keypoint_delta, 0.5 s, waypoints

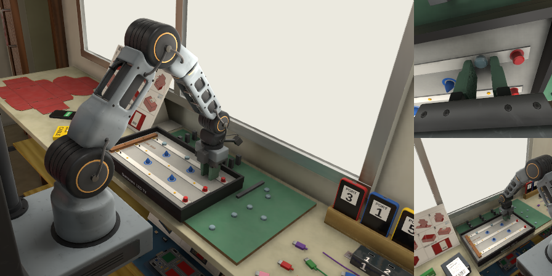R 50 645 985, 0 100 0, 69 0 -72, 24. Base. Camera 698, 3 47 88, 100 -6 0

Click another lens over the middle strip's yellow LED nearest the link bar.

R511476490 B500500500
